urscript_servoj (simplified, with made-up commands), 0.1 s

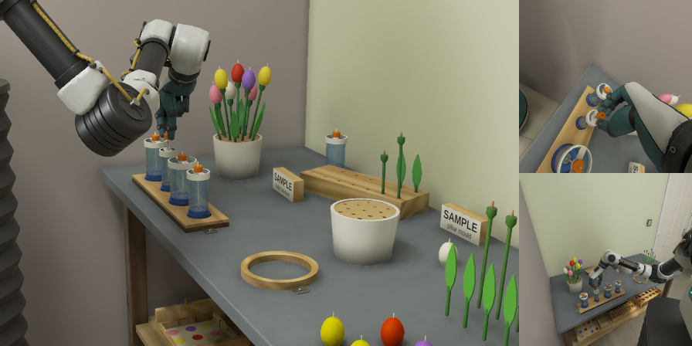R joints 5 38 114 59 -81 -26, 432 -298 146, 0 1 -100, 72 70 0, 11, tips 14 31 125, 24 57 126, 6 57 126, -10 42 58, -22 41 52. Torso joints 443. Base. Camera -978 -1010 523, 90 32 -29, 34 -94 1
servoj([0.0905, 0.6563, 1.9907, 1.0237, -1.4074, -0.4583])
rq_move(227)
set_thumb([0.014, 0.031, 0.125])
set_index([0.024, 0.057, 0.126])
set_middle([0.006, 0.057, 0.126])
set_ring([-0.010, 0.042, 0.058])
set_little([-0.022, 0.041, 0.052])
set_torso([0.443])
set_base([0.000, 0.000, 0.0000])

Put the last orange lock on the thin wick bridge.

servoj([0.0973, 0.6456, 1.9732, 1.0262, -1.4083, -0.4686])
rq_move(255)
set_thumb([0.016, 0.040, 0.123])
set_index([0.023, 0.050, 0.124])
set_middle([0.006, 0.054, 0.125])
set_base([0.000, 0.000, -0.0002])
